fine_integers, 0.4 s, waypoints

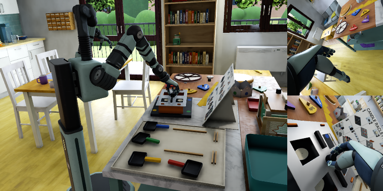R 532 -194 950, 0 1 -100, 91 -41 -1, 21, tips 13 21 104, 20 55 105, 5 55 105, -8 35 48. L 346 424 1200, 0 0 -100, -100 0 0, 81, tips 13 10 103, 18 -89 104, 3 -89 105, -11 -90 102. Base. Camera -368 -1380 1518, 46 81 -36, 86 -51 -5
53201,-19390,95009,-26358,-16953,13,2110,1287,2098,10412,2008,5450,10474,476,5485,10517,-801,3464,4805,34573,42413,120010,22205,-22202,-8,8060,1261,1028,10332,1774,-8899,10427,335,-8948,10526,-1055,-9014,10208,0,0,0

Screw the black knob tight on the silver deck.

53373,-19493,95009,-30742,-6233,14,684,1447,3771,9905,1893,4771,10281,445,4530,10187,-902,3549,4719,34573,42413,120010,22211,-22211,2,8060,1261,1028,10332,1774,-8899,10427,335,-8948,10526,-1055,-9014,10208,-13,-3,0
